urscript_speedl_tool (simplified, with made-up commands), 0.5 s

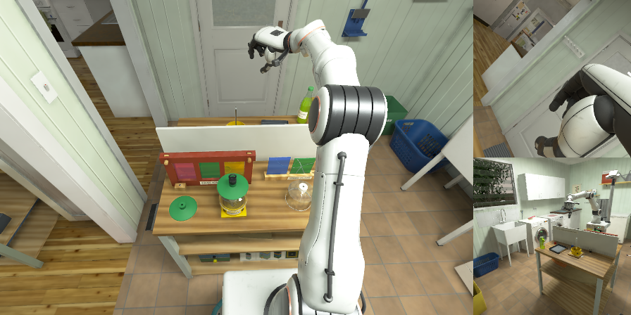R 90 398 897, -18 85 49, -59 -49 64, 33, tips 22 28 177, 22 105 178, 9 62 105, -14 57 94, -31 56 85. Base. Camera 827, 0 74 67, 100 0 0

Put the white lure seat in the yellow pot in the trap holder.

speedl(in_tool([-0.011, -0.102, 0.006, 0.13, 0.01, -0.64]), a=5)
rq_move(193)
set_thumb([0.000, 0.000, 0.000])
set_index([0.000, 0.000, 0.000])
set_middle([0.000, 0.000, 0.000])
set_ring([0.000, 0.000, 0.000])
set_little([0.000, 0.000, 0.000])
set_base([0.000, 0.000, 0.000])
